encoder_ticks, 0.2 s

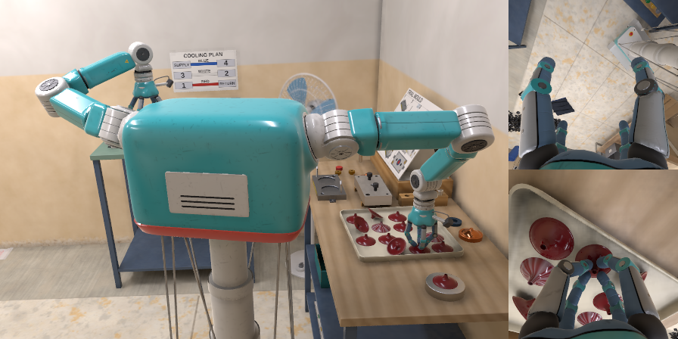R joints 38 90 -83 103 80 -44 -64, 299 -529 28, 0 -1 -100, -1 100 -1, 14, tips 0 -10 123, 16 0 123, 0 17 123, -15 0 123. L joints 67 83 -38 116 -73 108 -37, 367 356 397, 0 0 -100, 0 -100 0, 126, tips 0 73 123, 73 0 123, 0 -73 123, -73 0 123. Torso joints 586. Base. Camera -1035 -324 796, 91 21 -37, 21 -98 -5
2479,3069,1105,3215,2963,1549,1318,14,0,-10,123,16,0,123,0,17,123,-15,0,123,2806,2990,1619,3370,1220,3281,1625,126,0,73,123,73,0,123,0,-73,123,-73,0,123,586,0,0,2048

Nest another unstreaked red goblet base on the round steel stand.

2477,3067,1104,3213,2964,1551,1316,2,0,-7,120,7,0,119,0,5,118,-4,0,118,2809,2988,1618,3369,1219,3283,1626,126,0,73,123,73,0,123,0,-73,123,-73,0,123,585,0,0,2048
